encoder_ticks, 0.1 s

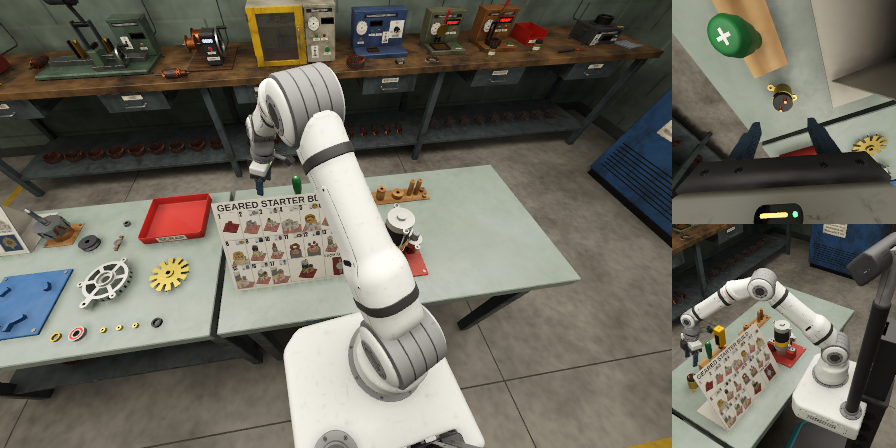R joints -16 43 86 13 44 122, 668 211 175, 8 18 -98, -91 41 0, 66. Torso joints 559. Base. Head -15 53. Camera -4 131 782, 58 -16 -80, -26 -97 0
1865,2537,3023,2192,2554,3432,66,559,0,0,2048,1878,2651

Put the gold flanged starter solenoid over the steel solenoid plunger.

1855,2587,3001,2202,2521,3431,66,559,0,0,2048,1879,2651
